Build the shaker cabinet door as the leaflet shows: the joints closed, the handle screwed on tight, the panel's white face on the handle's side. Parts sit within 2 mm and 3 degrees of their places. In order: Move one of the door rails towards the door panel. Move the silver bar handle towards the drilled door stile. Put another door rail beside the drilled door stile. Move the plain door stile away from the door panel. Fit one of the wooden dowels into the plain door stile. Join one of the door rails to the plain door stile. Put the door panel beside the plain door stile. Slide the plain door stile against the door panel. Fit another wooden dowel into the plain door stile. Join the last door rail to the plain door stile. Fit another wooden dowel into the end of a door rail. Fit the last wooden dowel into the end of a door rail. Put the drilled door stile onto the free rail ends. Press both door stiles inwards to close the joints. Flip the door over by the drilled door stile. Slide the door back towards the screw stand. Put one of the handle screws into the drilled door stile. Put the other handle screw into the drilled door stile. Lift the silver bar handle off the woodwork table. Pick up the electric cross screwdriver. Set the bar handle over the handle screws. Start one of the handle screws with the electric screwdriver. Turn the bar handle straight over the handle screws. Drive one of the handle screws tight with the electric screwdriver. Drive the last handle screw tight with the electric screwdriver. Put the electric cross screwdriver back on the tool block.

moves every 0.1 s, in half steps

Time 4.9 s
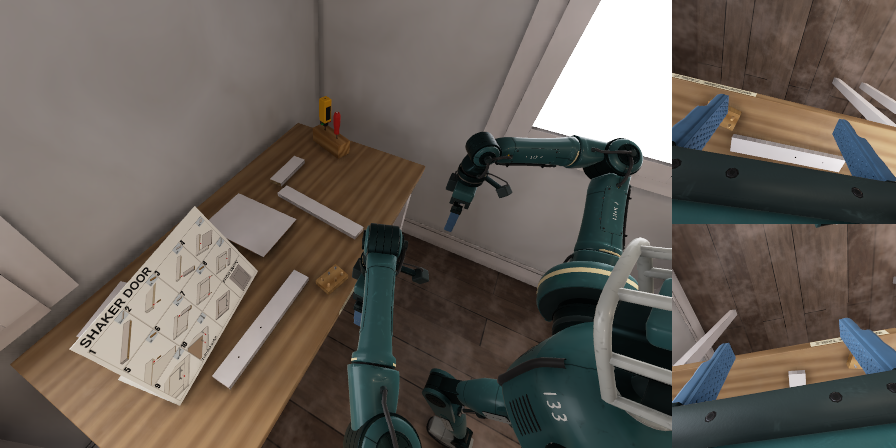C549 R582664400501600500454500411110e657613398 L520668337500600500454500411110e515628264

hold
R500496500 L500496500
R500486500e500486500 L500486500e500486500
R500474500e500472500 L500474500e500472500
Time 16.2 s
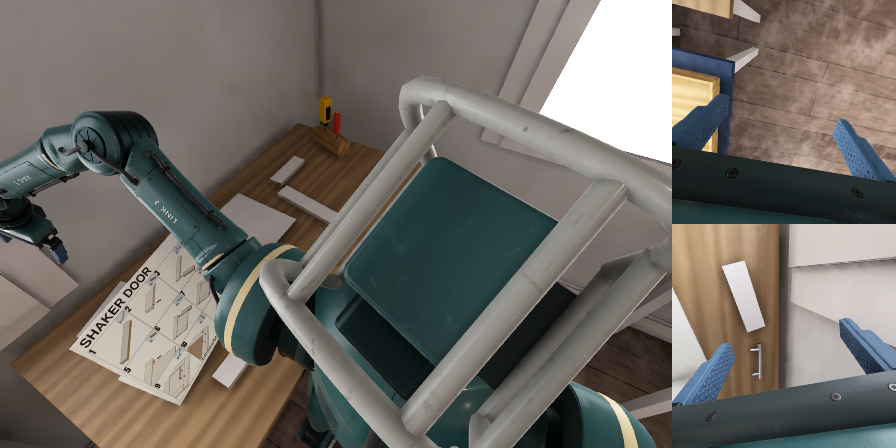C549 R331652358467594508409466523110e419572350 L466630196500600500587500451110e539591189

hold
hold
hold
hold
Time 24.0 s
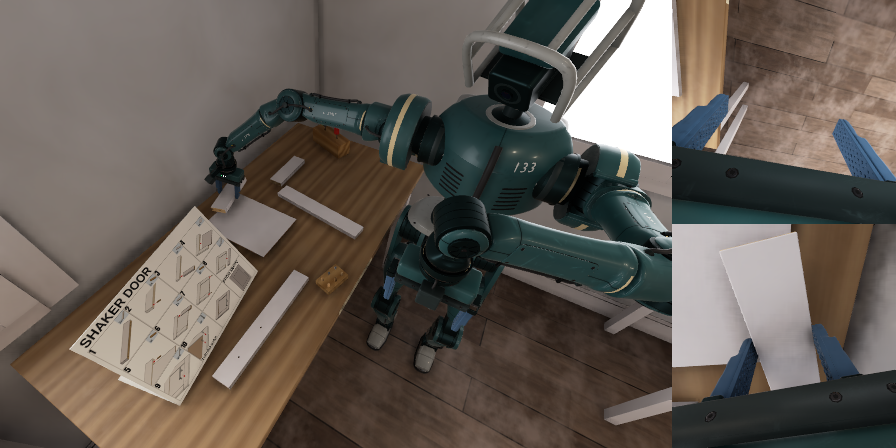C549 R400716473483598504404483522058e470619463 L537630314500600500588500453110e609591307

hold
hold
hold
hold
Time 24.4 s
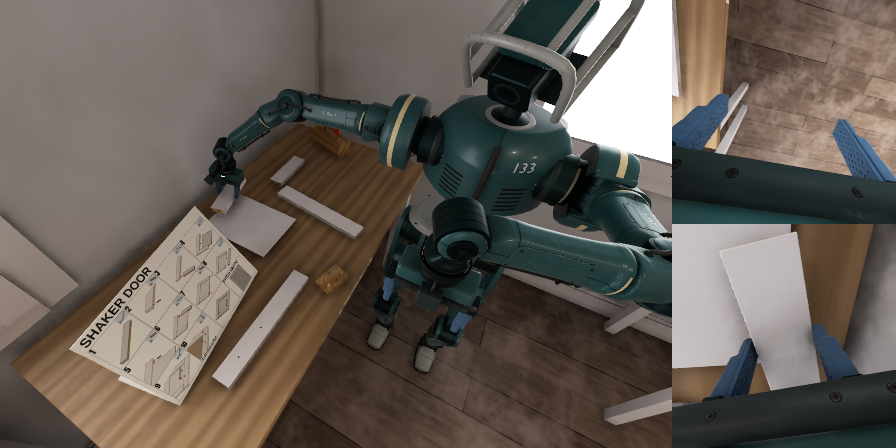C549 R399716472483598504404483522058e470619463 L536630313500600500588500453110e609591307

hold
hold
R530500481500470500500
R565500464500440500500
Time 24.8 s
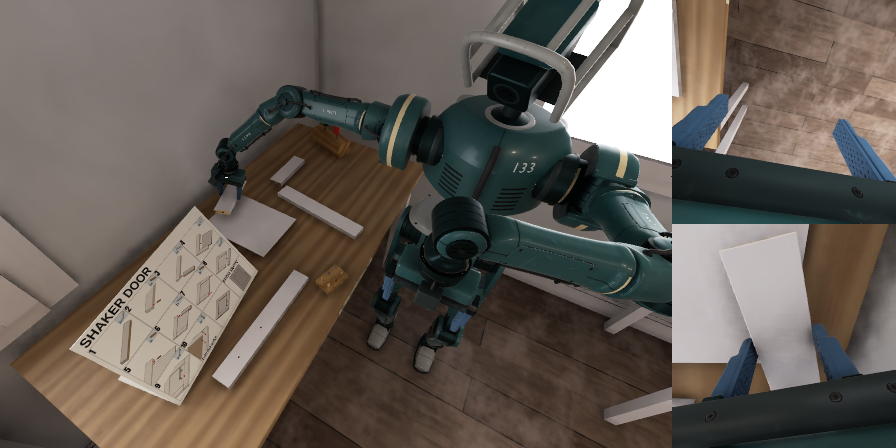C549 R403717470483598501402482508058e470616464 L536630313501600500588500453110e609591307

R584500459500428500500
R584500459500428500500
R584502459501428498500
R582502458501428498500
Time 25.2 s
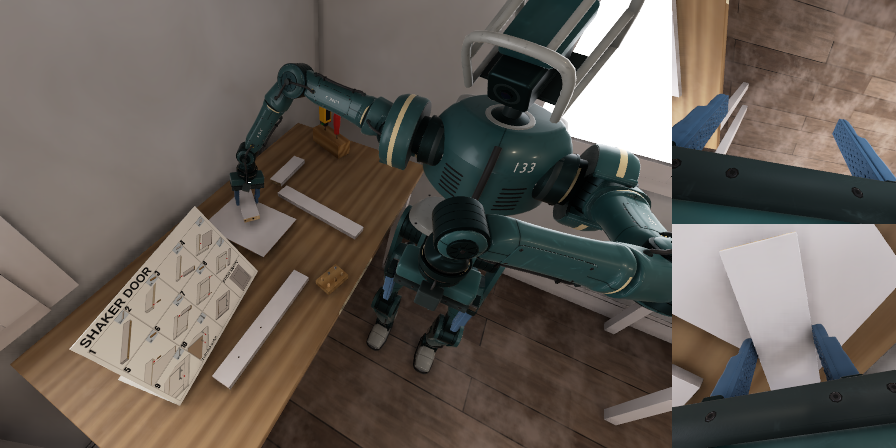C549 R421717461484598493411482457058e473602467 L536630313501600500588500453110e609591307

R582500458501426498500
R582500458500428500500
R580502457500428500500
R581502455500428500500
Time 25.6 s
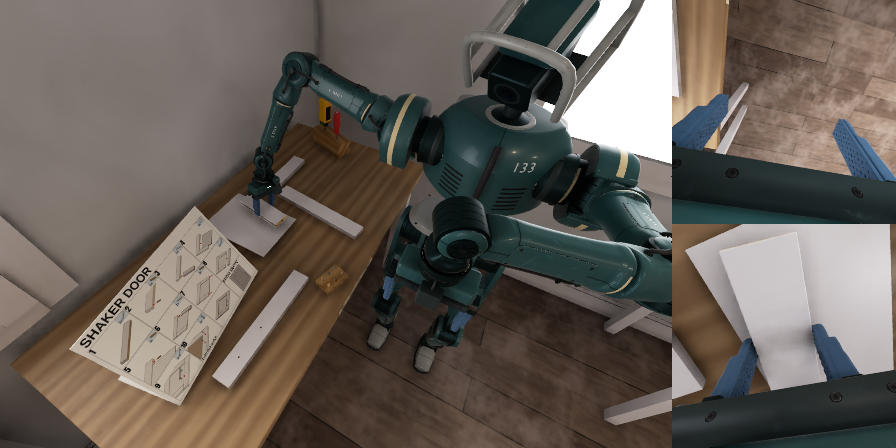C549 R438717452490598486446482418058e476596470 L536630313501600500588500453110e609591307

R578502452501428498500
R576502451501428498500
R575502449501428498500
R575502449500428500500
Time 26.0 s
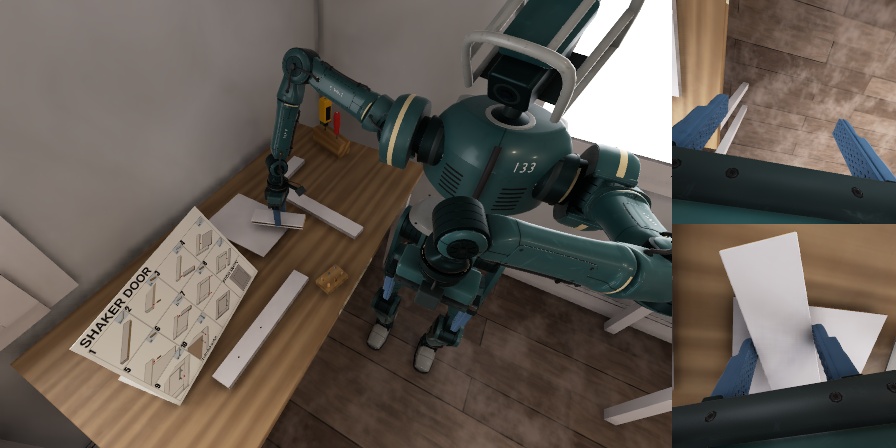C549 R454717442499599483495483402058e477594469 L536630313501600500588500453110e609591307

R575502449500428500500
R573504448501428498500
R572504450501428498500
R572504450500428500500
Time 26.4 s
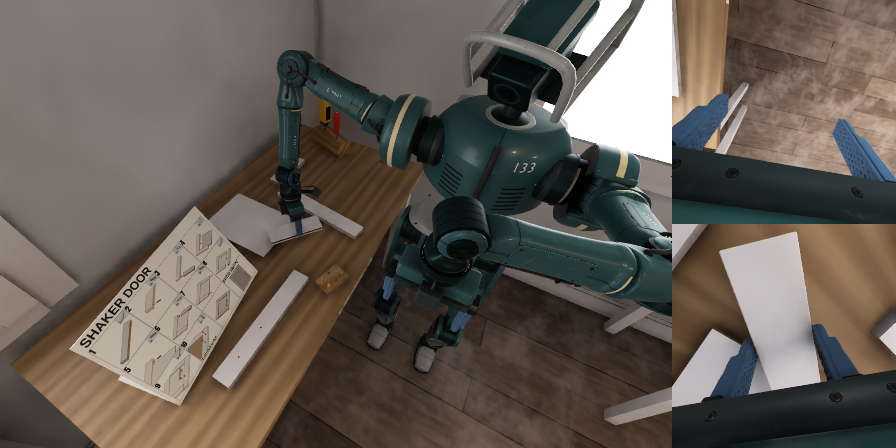C549 R470718431508599485546483413058e474593464 L536630313501600500588500453110e609591307

R566508454498434499500
R557518462500442500500
R534536477500466500500
R517548489500488500500
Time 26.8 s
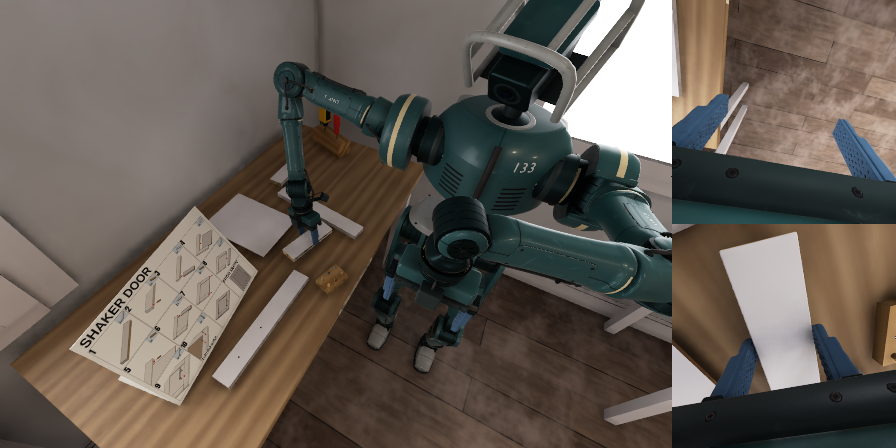C549 R480724424513598488572482433058e471600462 L536630313500600500588500453110e609591307

R505544498
R499532502500500500500
R499520502
R497512501
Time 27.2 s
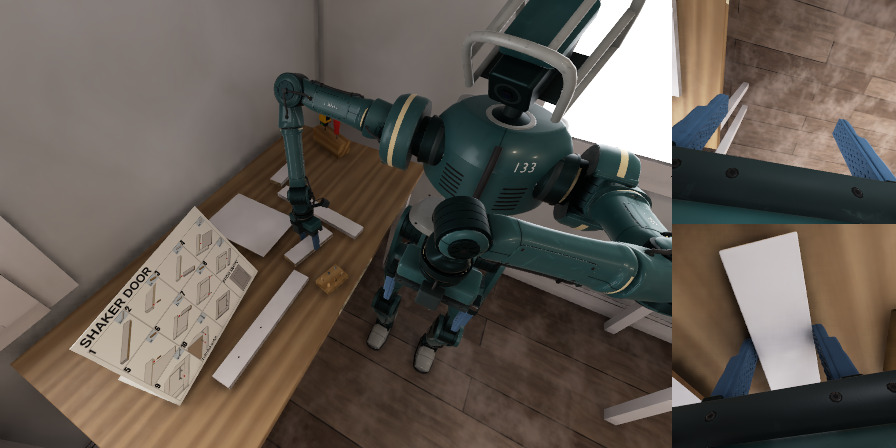C549 R480729424513598488572482433058e470607463 L537630313500600500588500453110e609591307

hold
hold
R500506500
R500502500500500500514
R500500500
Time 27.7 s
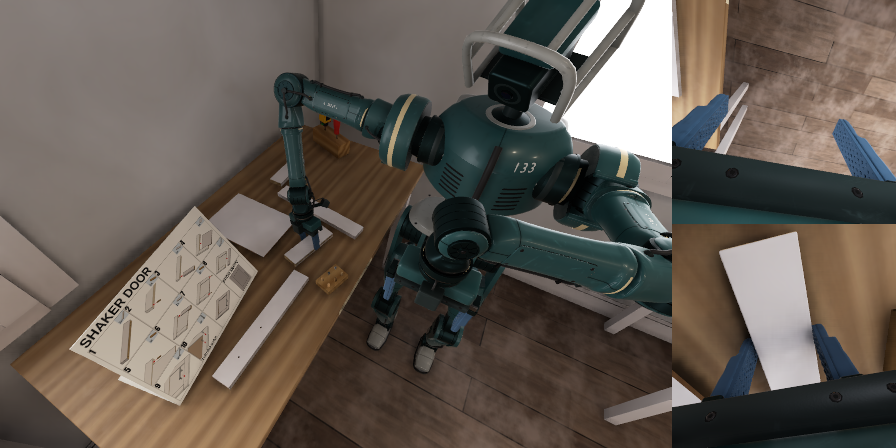C549 R480729424513598488572482433059e470607463 L536630313500600500588500453110e609591307

hold
hold
R498494499500500500460
R493464502500502500460
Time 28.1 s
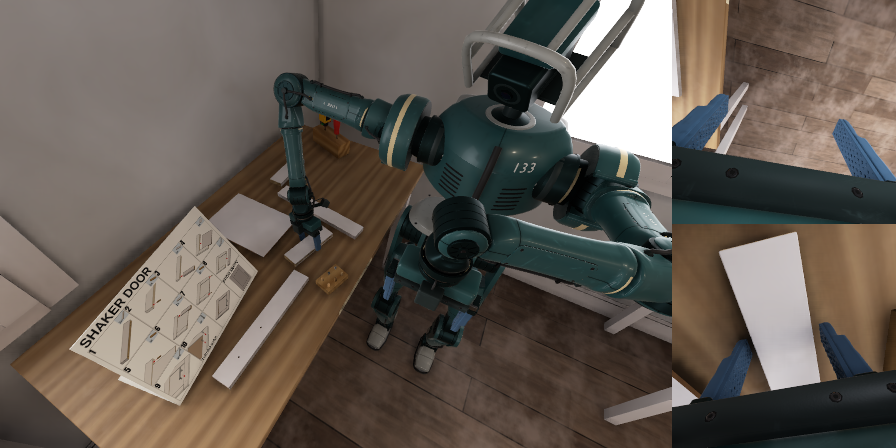C549 R480729424513598488572482433069e470607463 L536630313500600500588500453110e609591307

R486434503499508497461e513430500
R473438505496522494500e519440511
R459464506493536491500e522472527
R448478508490542488500e524494539
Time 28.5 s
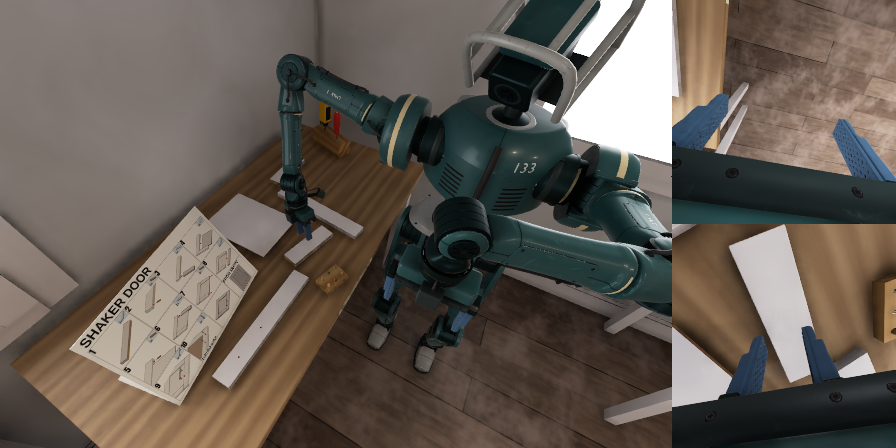C549 R475718425515598484561478424033e473596465 L537630313500600500588500453110e609591307

R448478508490542488500e529504549
R455480507492538488500e530514552
R457482505492536488500e524522543
R458484504492536488500e520520533
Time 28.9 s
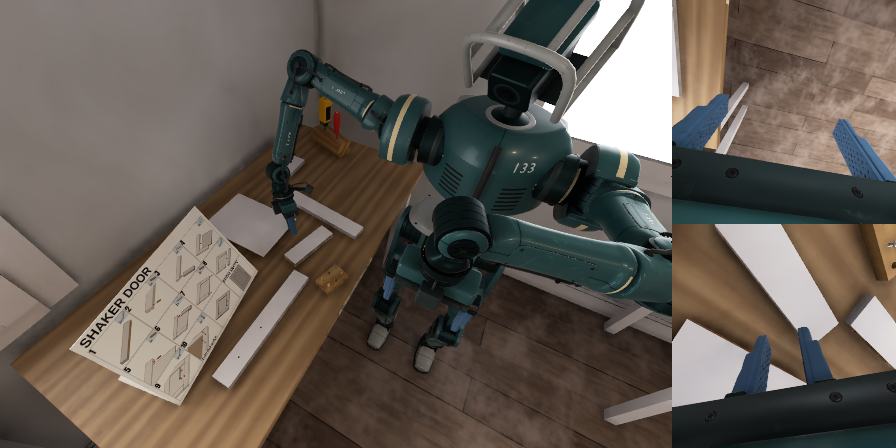C549 R464713427517595472534468412030e479598475 L536630313500600500588500453110e609591307

R457484505493534491500e516516525
R443478509490546488500
R419468512485564482500
R401464514482576478500
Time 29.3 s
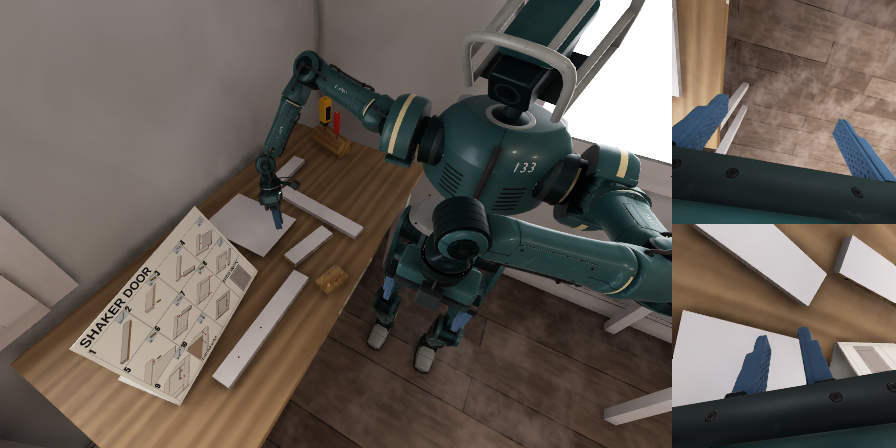C549 R452709429514590460499459409030e482601480 L536630313500600500588500453110e609591307

R394462516482580478500
R394460516483580477500
R393458513483582477500
R390458510482582478500
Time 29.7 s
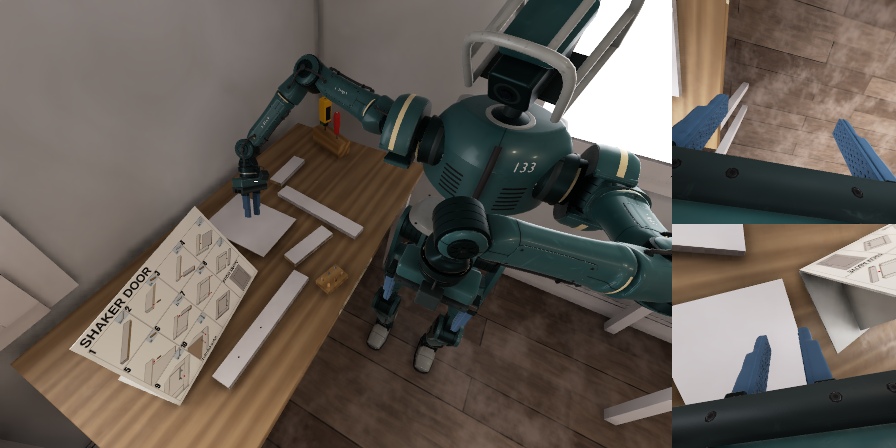C549 R429700432500583444442455432030e482604480 L536630313500600500588500453110e609591307

R388458507482580478500
R386458509481580478500
R386458509481580478500
R385458510482580478500
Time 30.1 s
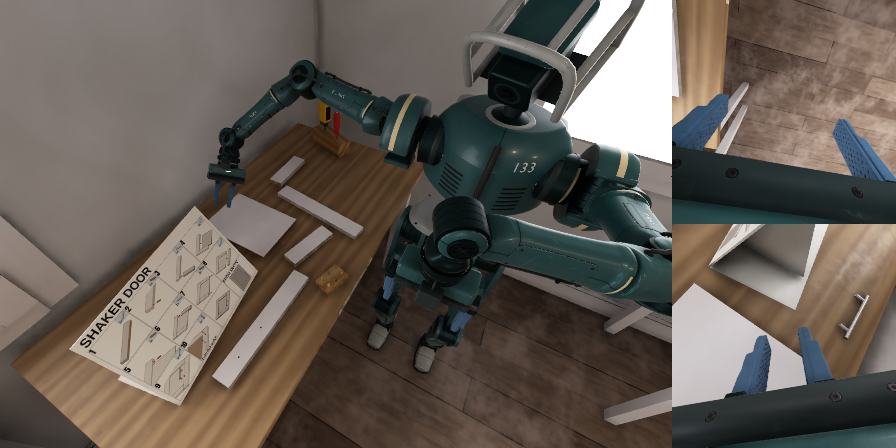C549 R405691434479577439409462484030e478607476 L536630313500600500588500453110e609591307

R387460511485580477500
R386460513483582477500
R386460513482582478500
R401466512485570482500
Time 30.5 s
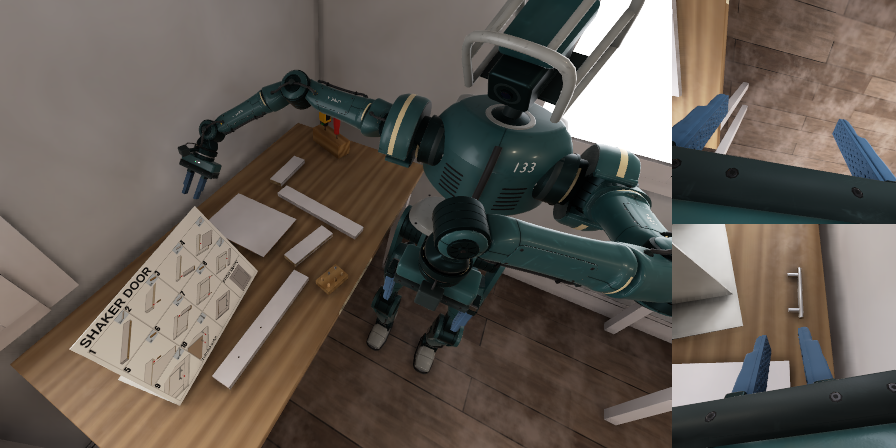C549 R381682436459575449411480542030e472611468 L536630313500600500588500453110e609591307

R433476509490550488500
R462486505494530493500
R484494503
hold
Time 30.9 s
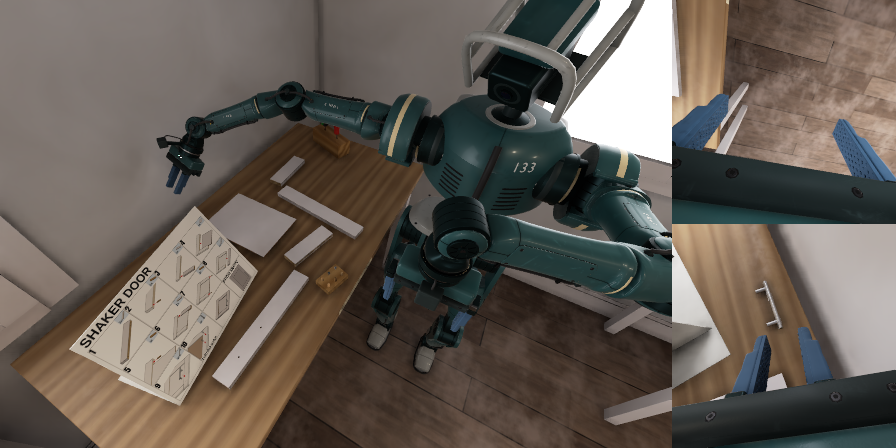C549 R371679438452576456423488563030e470616463 L536630313500600500588500453110e609591307

hold
hold
hold
B502500500
B510499499
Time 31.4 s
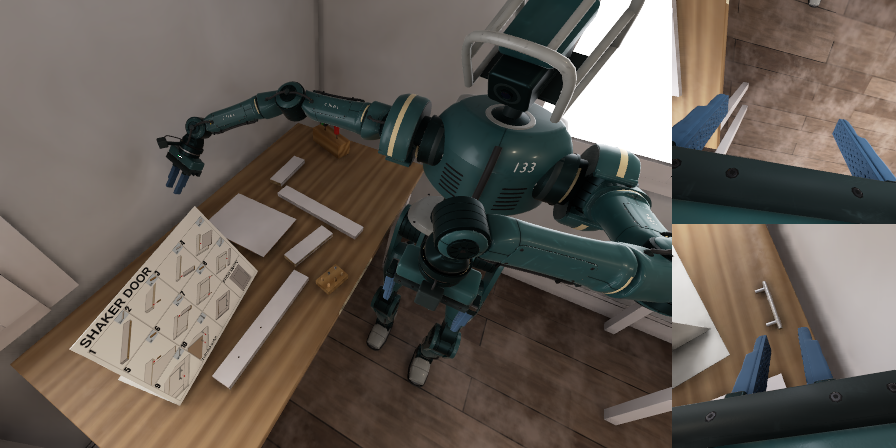C549 R371679437452576456423488563030e470616463 L536630313500600500588500453110e609591307

B525498499
B540497498
B552496497
B556495497
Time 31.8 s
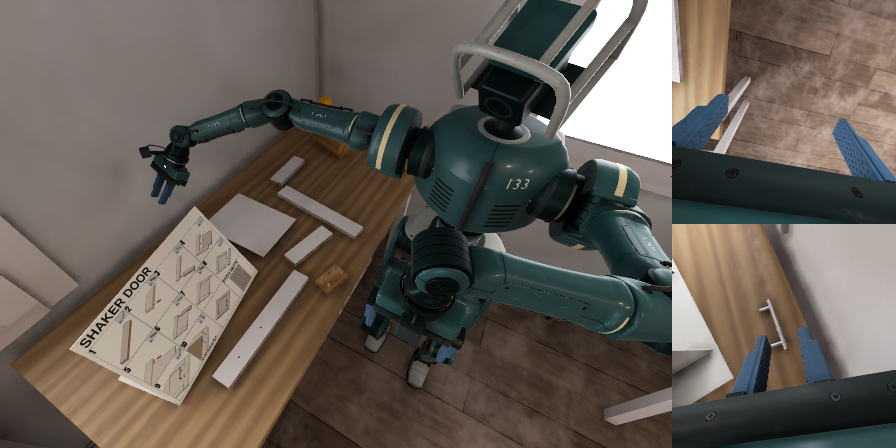C549 R362679424451576456424488564030e462615451 L526630298500600500588500452110e601591295

B555495497
B545496498
B532498498
R503498503500500500500 B517499499
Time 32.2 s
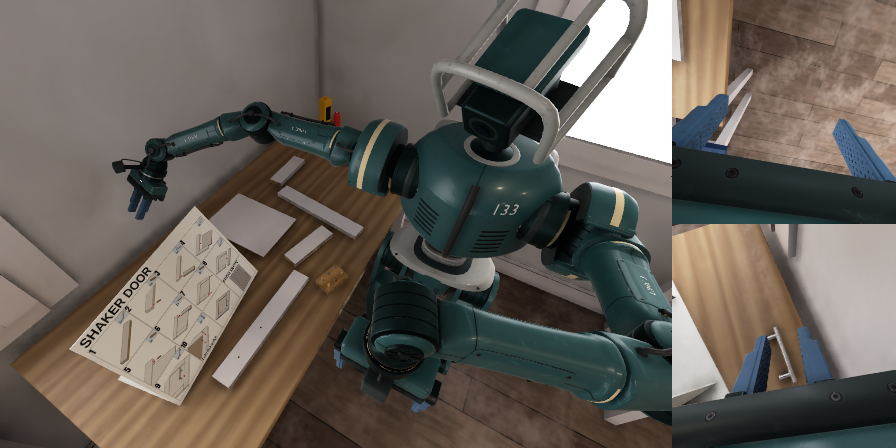C549 R352679410451576457424488564030e451616436 L515631283501600501588500452110e589591278

hold
hold
R501498503
hold
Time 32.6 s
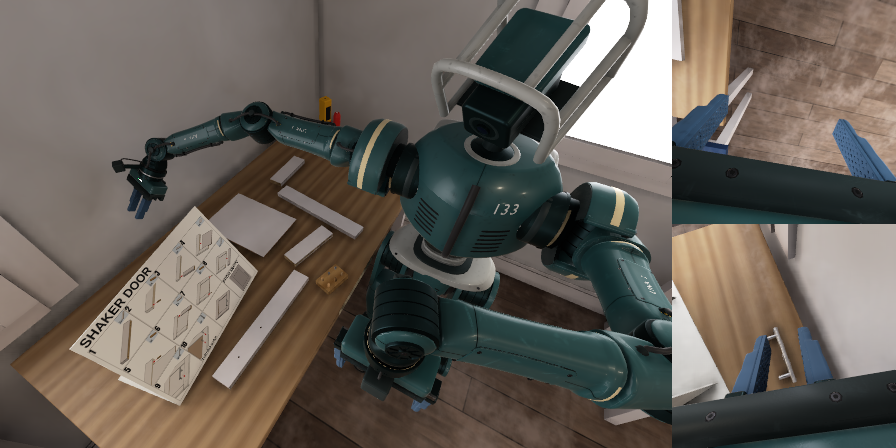C549 R352679411451576457424488564030e451616435 L516630284500600500587500452110e588591277

hold
hold
hold
R500502500 L500502500
R500508500e500508500 L500508500e500508500
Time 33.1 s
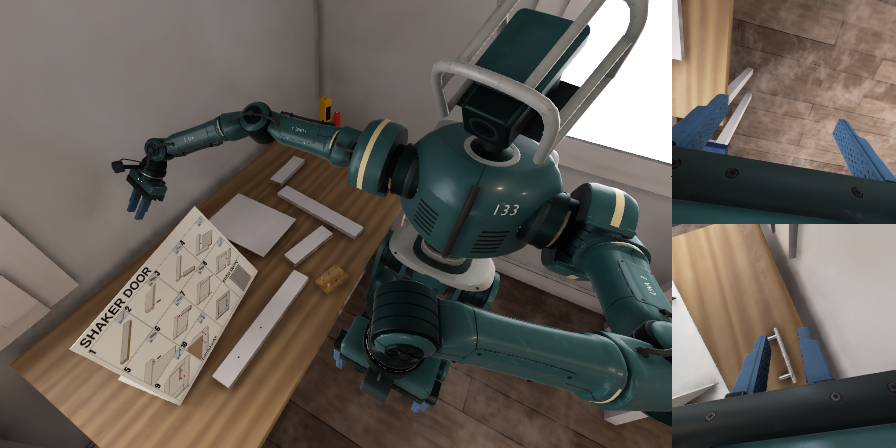C549 R352679410451576457424488564030e451616435 L515630284500600500588500452110e588591277

R500520500e500520500 L500520500e500520500
R500534500e500534500 L500534500e500534500
R500544500e500542500 L500544500e500542500
R500554500e499550497 L500554500e501550498
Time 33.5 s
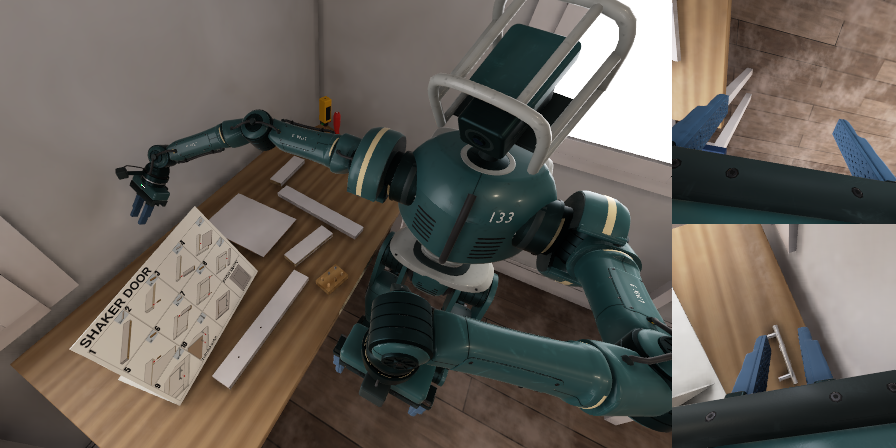C549 R352686410451576457424488564030e451622434 L515637284501600500588500452110e588597277

R500552500e499548497 L500552500e501548498
R500546500e499544497 L500546500e500544500
R500542500e500542500 L500542500e500542500
R500542500e500542500 L500542500e500542500
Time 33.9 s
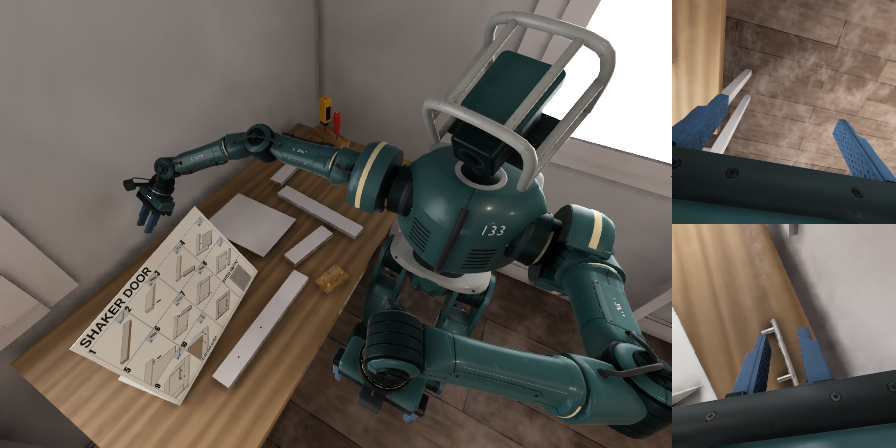C549 R352696411451576457424488564030e450632434 L515647284500600500588500452110e588607277

R500542500e500544500 L500542500e500544500
R500542500e500542500 L500542500e500544500
R500542500e500542500 L500542500e500542500
R500540500e500542500 L500540500e500540500
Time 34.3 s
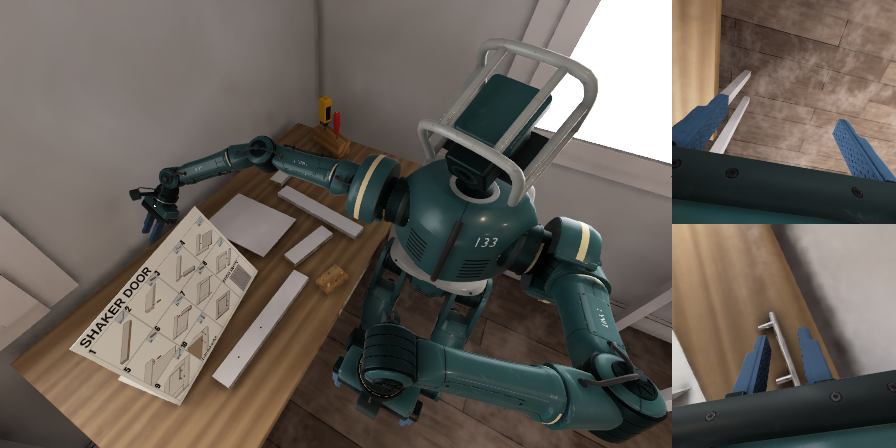C549 R352705410451576457424488564030e450641434 L515656284500600500588500452110e588616277

R500542500e500542500 L500542500e500542500
R500542500e500542500 L500542500e500542500
R500542500e500540500 L500540500e500540500
R500538500e500540500 L500538500e500540500
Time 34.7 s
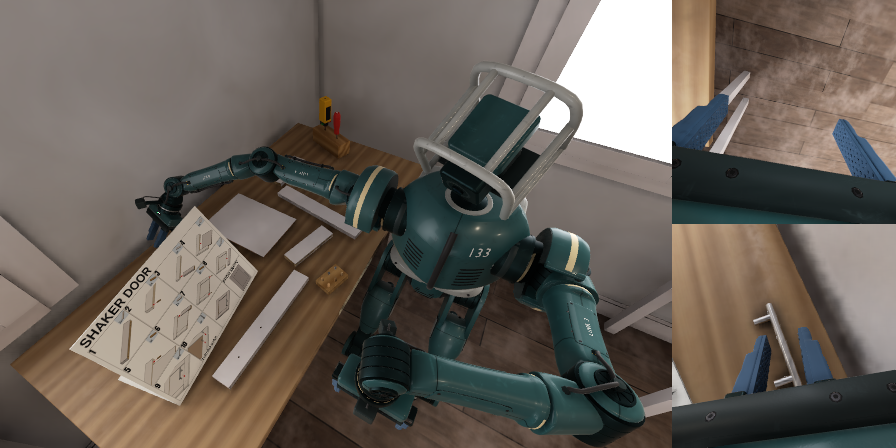C549 R352714410451576457424488564030e450650434 L515665284500600500588500452110e588625277

R500534500e501538503 L500536500e499538502
R500526500e502534505 L500526500e499532504
L500514500
hold
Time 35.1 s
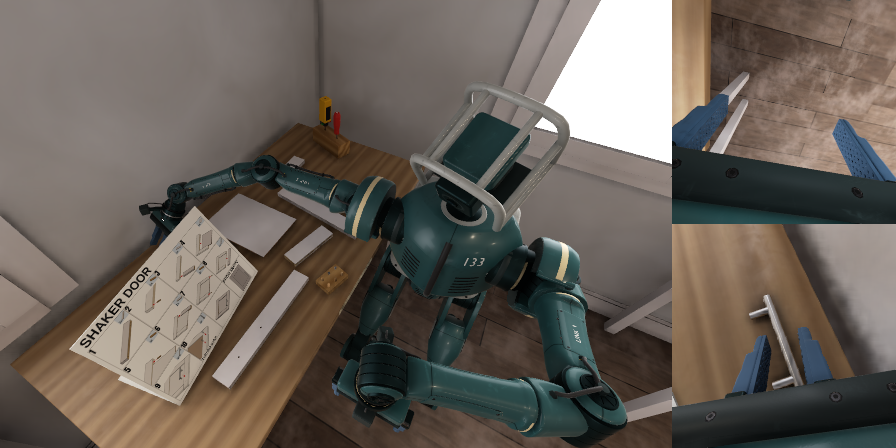C549 R352720410451576457424488564030e451656435 L515671284501600500587500452110e588631277

hold
R500504500
L500502500
R500502500500500500494
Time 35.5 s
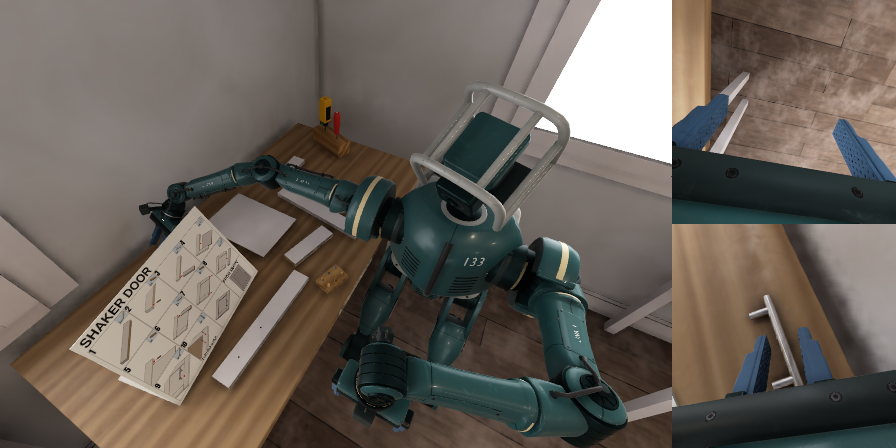C549 R352720410451576457424488564030e451656435 L515671284501600500588500452110e588631277

R498520495500498500500
R493544489500494500500
R494552487501492498500
R496538494500496500500
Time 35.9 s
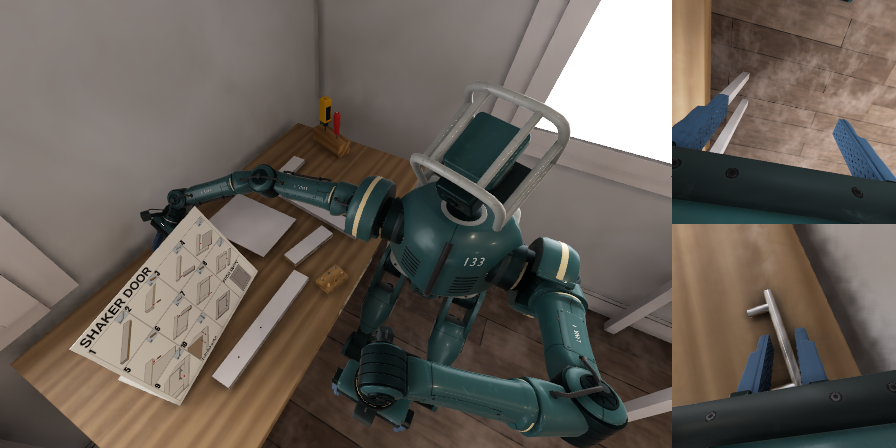C549 R351727409453576455422488561024e448662429 L515671284501600500588500452110e588631277

R498522499
R500514500
R500508500
R500506500
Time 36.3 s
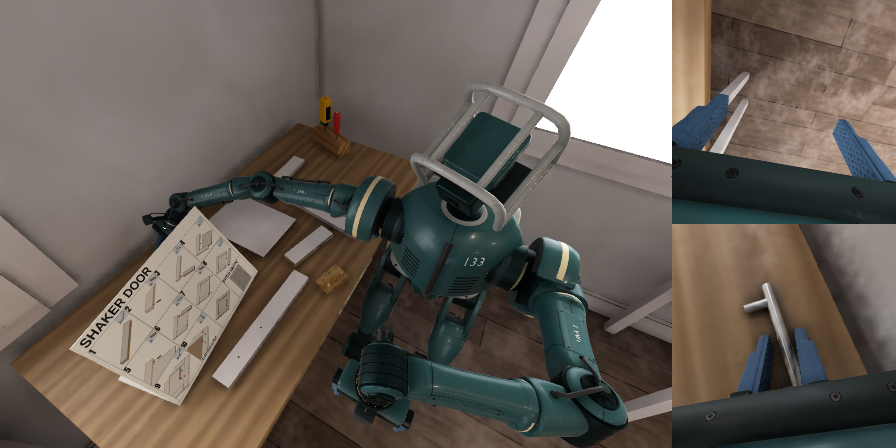C549 R351729409453576455422488561024e448665427 L515671284500600500588500452110e588631277

hold
hold
R500506500503500499476
hold
hold
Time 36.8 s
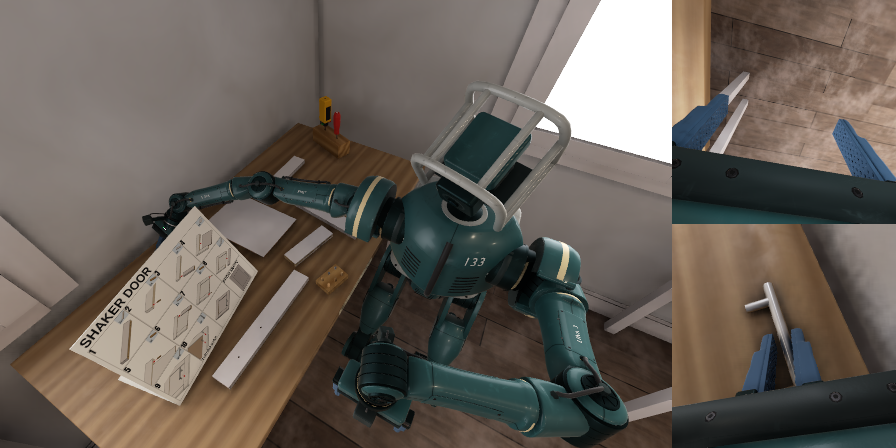C549 R351730408453576455422488561013e448665427 L516671284500600500588500452110e588631277

hold
R498504499500500500500
hold
hold
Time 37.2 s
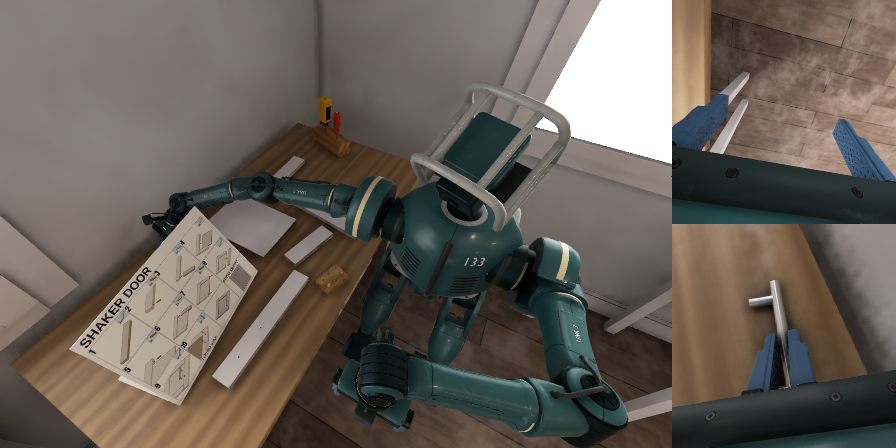C549 R351730409453576455422488561011e448665427 L515671284500600500588500452110e588631277

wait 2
R501496498e500492500 L500492500e500492500
R501484498e500478500 L500480500e500480500
R500466500e500466500 L500466500e500466500
R499452502e501456503 L500456500e499458502
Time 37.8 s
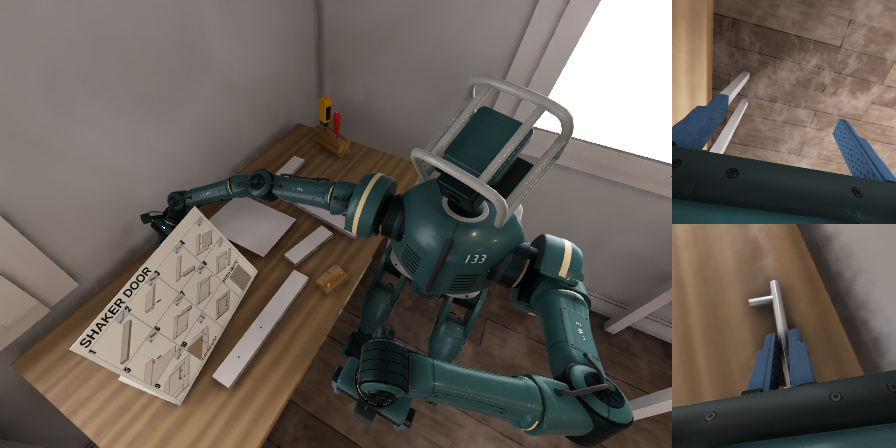C549 R351726408453576455422488561011e448661427 L515667284501600500588500452110e588627277

R499446502e502450507 L500450500e499456504
R500454500e502456507 L500456500e499460502
R500460500e500460504 L500460500e500464500
R501466498e500466500 L500466500e501466498
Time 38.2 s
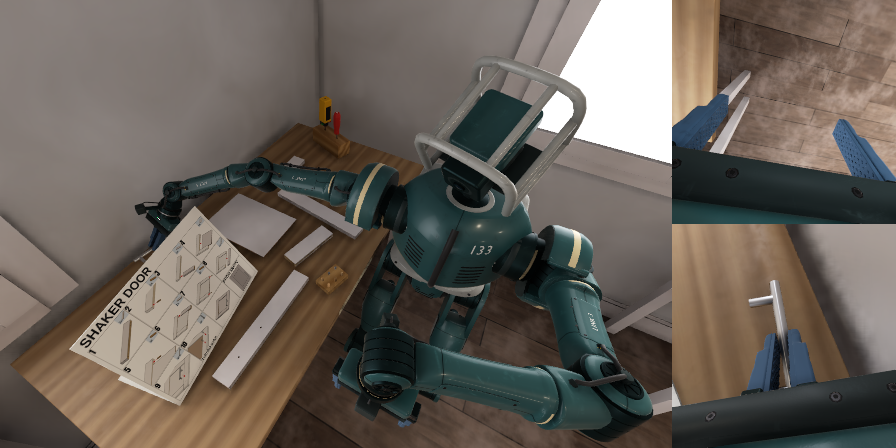C549 R351717409453576455422488561011e448652428 L515657284500600500588500452110e588618278

R500462500e500464500 L500466500e501464498
R502460501e500460500 L500462500e501460498
R500454500e500454500 L500456500e500456500
R500454500e500454500 L500454500e500456500
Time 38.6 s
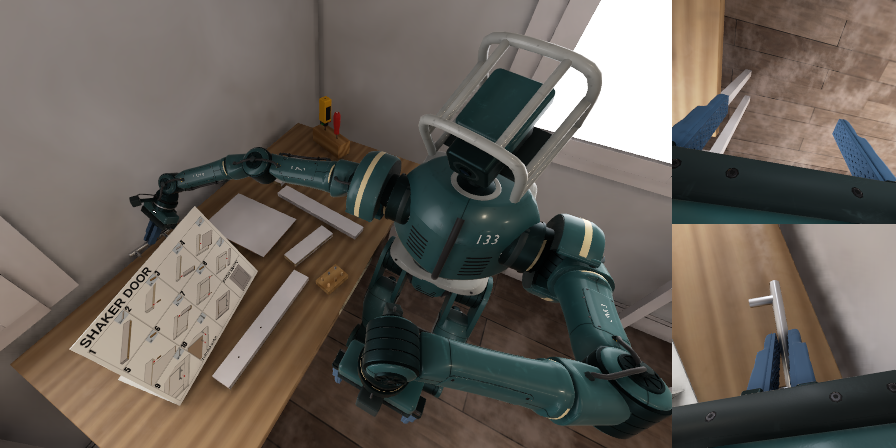C549 R351708408453576455422488561011e448644428 L515649284500600500588500452110e588610277

R500454500e500456500 L500456500e500456500
R500456500e500456500 L502458501e500456500
R500460500e500458500 L500460500e500458500
R500460500e500462500 L500462500e500460500
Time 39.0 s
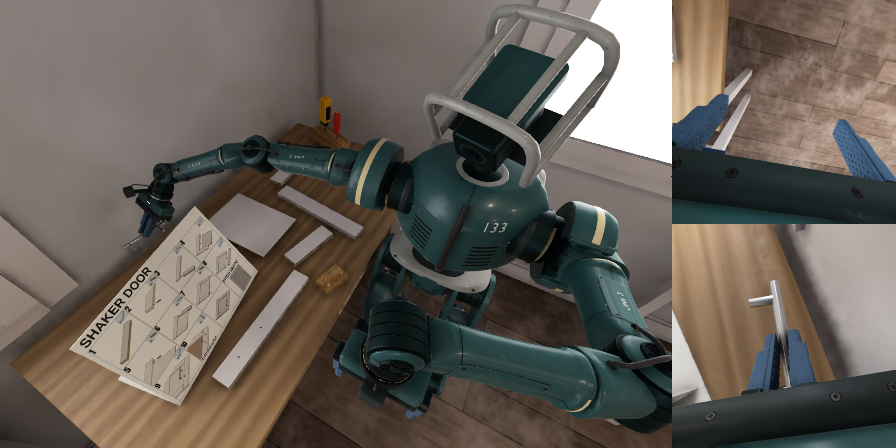C549 R351699408453576455422488561011e448634428 L515639284501600500588500452110e588601277

R500460500e500460500 L500460500e500460500
R500460500e500460500 L500460500e500460500
R500466500e499464497 L500468500e501464498
R502480501e498476493 L500480500e501472496
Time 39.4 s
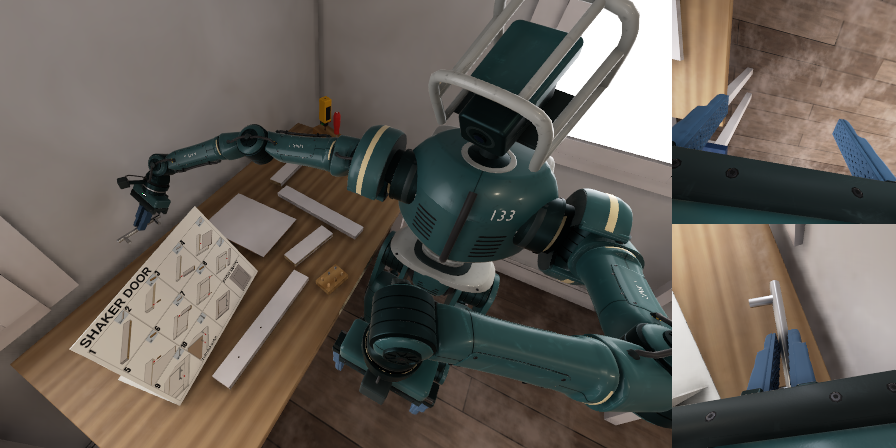C549 R351691409453576455422488561011e448626428 L515631284500600500588500452110e588592277

R500492500
hold
hold
hold
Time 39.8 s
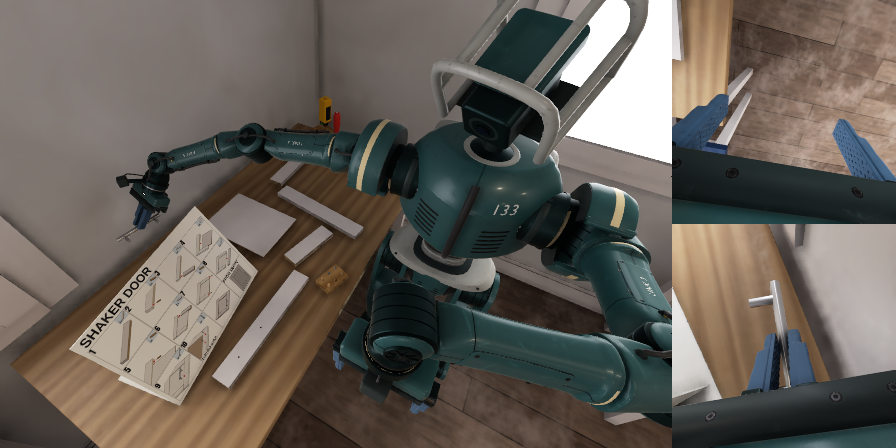C549 R351690409453576455422488561011e448625427 L515631284501600500588500452110e588591277

hold
B498500500
B489501500
B475501500
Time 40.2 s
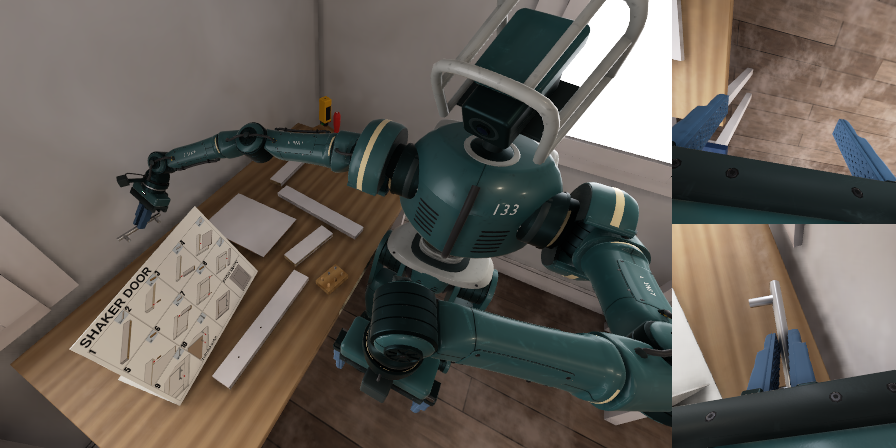C549 R351690409453576455422488561011e449625428 L516631285501600501588500452110e589591278

L504496506 B460502500
B448503500
B441503500
B441503501
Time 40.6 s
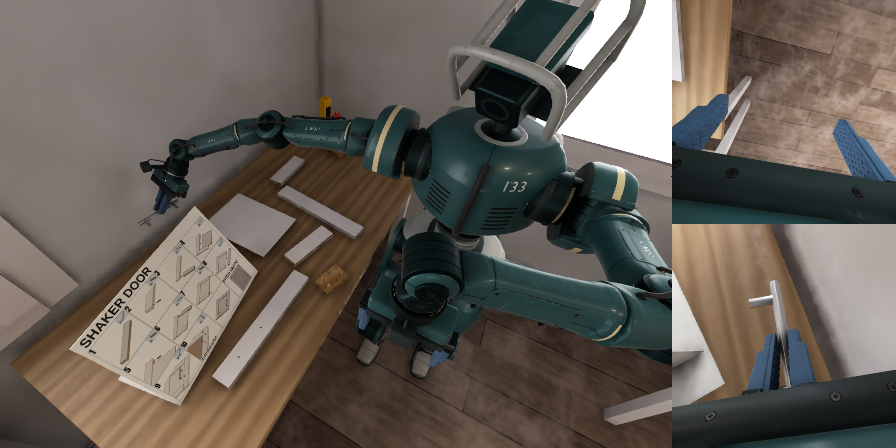C549 R362690427453576455422488561011e459625445 L527631302501600500588500452110e600591295

B446503501
B456502500
B469501500
B485501500
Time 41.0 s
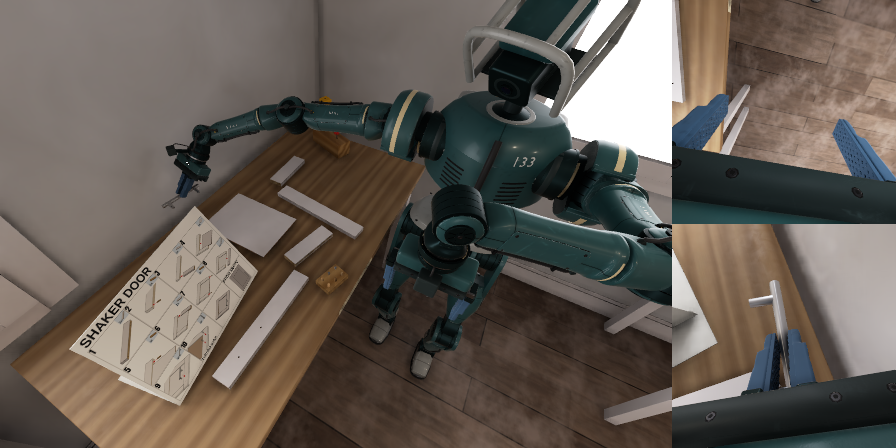C549 R373689444453576455422488561011e470625462 L538630319500600500588500452110e610591312

hold
hold
hold
hold
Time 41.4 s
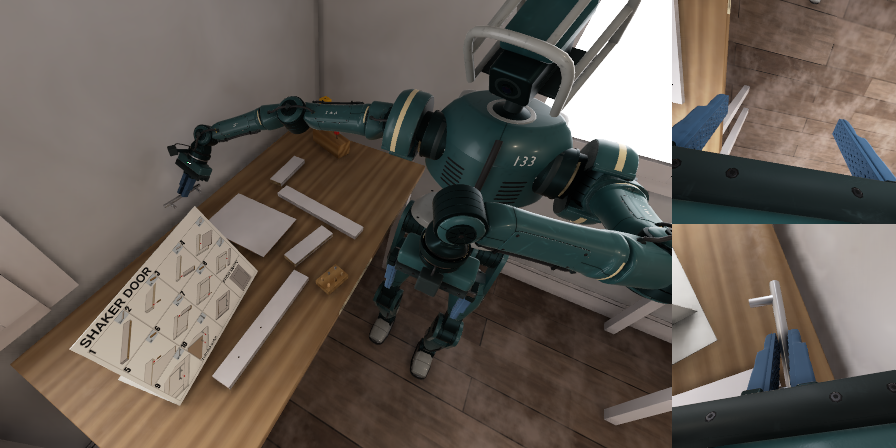C549 R373690443453576455422488561011e470625462 L538631319501600500588500452110e611591312

hold
hold
hold
R515508499500506500500
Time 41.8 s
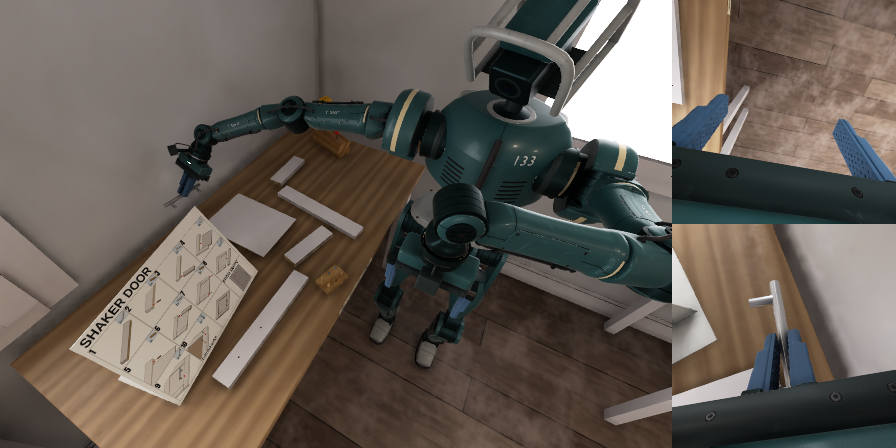C549 R373690444453576455422488561011e470625462 L538631319501600500588500452110e611591313

R532518499500514500500
R544524502500518500500
R545524500500518500500
R556532498500522500500
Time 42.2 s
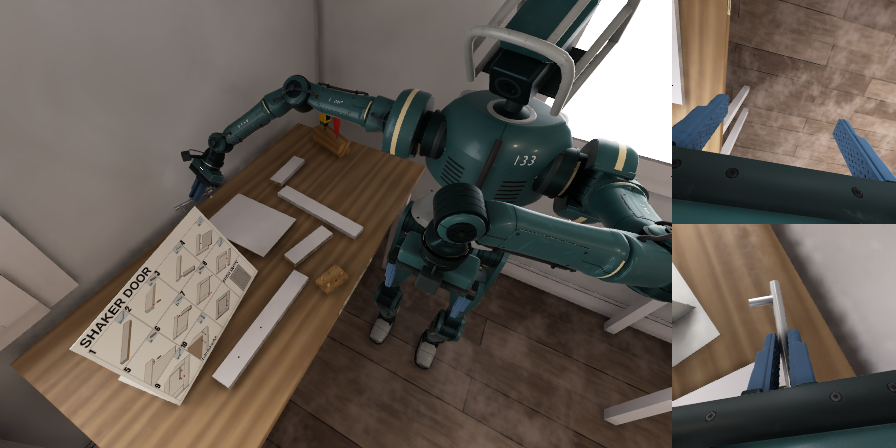C549 R382695444447576462431488571011e474614472 L538631319501600500588500452110e611591313

R575544498500530500500
R592552500498536499500
R597554498498538499500
R595548491500536500500
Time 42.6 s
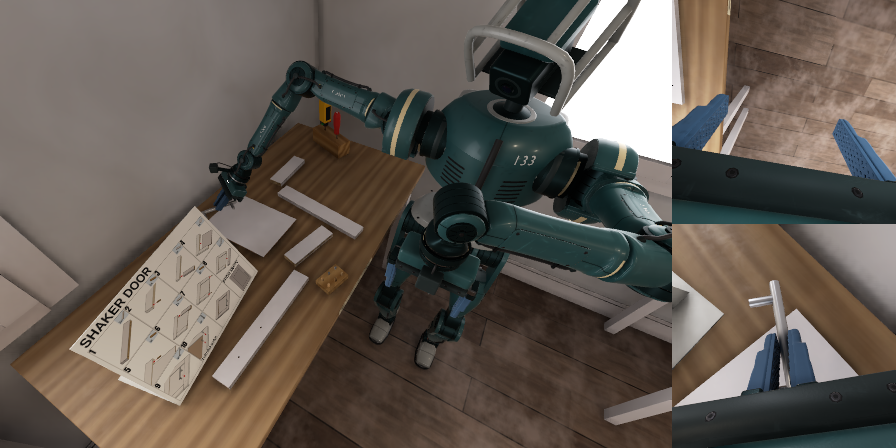C549 R401706443439576477452488587011e477606476 L538630320501600500588500452110e611591313

R601544482501532498500
R604530468501526498500
R609520453500518500500
R613514442500512500500
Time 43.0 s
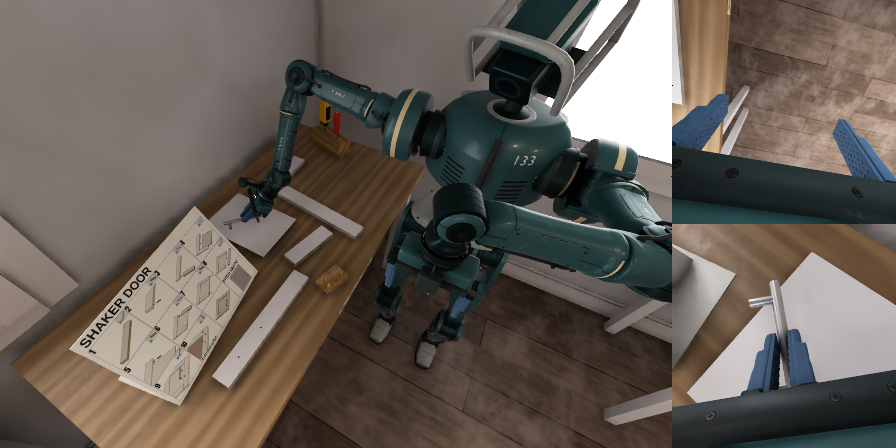C549 R424712436436576488468488594011e477605476 L538630319501600500588500452110e611591313

R612510435500510500500
R612508433500510500500
R611506432500508500500
R608506429500508500500
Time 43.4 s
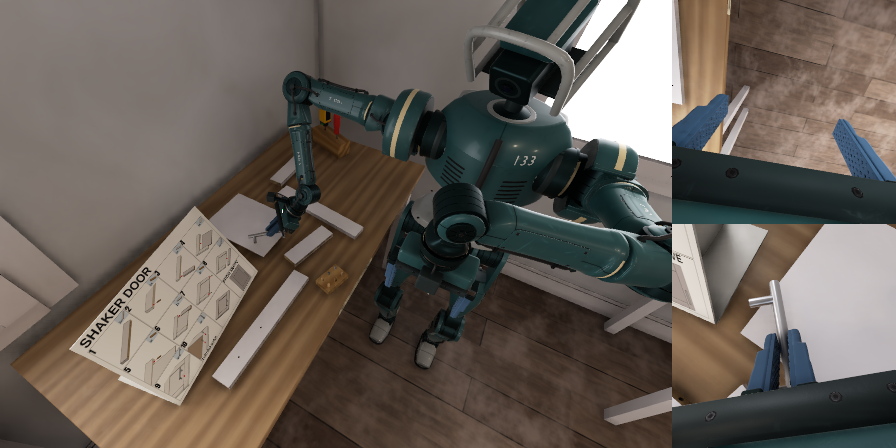C549 R448713422436576492474488596011e474611473 L538630319501600500588500452110e611591313

R604506421500510500500
R587506411500508500500
R568506393
R543506379e493596423
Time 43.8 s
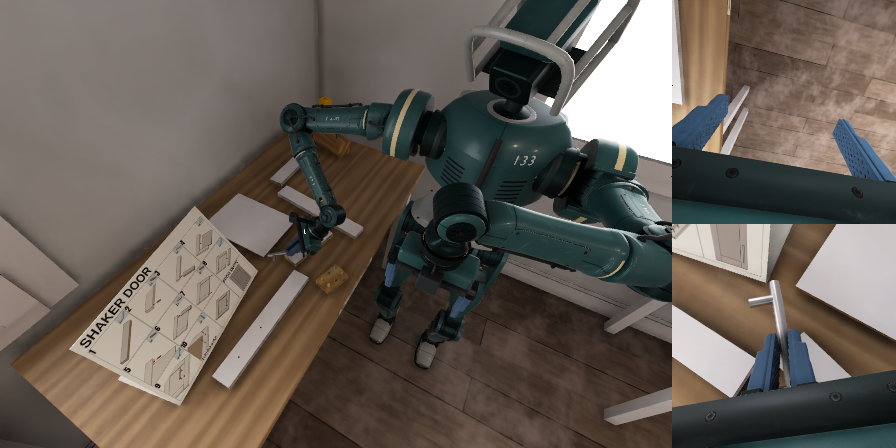C549 R465715401436577495478488597011e472630463 L538630320501600500588500452110e611591313

R518506372500496500500
R498504369499492502500
R491506369497492501500
R489504368498492499500
